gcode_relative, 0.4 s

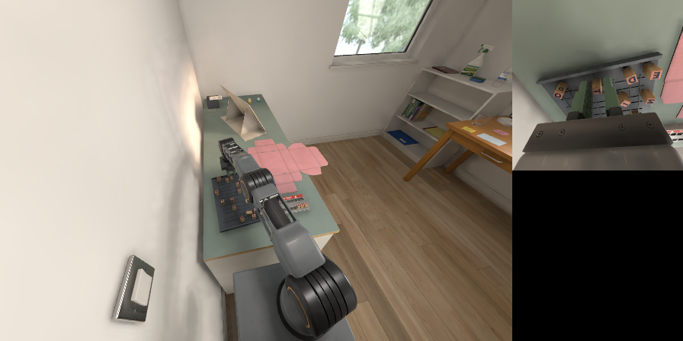R 696 156 55, 6 0 -100, 4 -100 0, 21. Base. Head -11 46. Camera 19 150 746, 68 -14 -72, -20 -98 0

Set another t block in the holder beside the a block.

G91 G1 X1.7 Y3.3 Z-5.2 A0.2 B-1.0 C0.1 S21.0
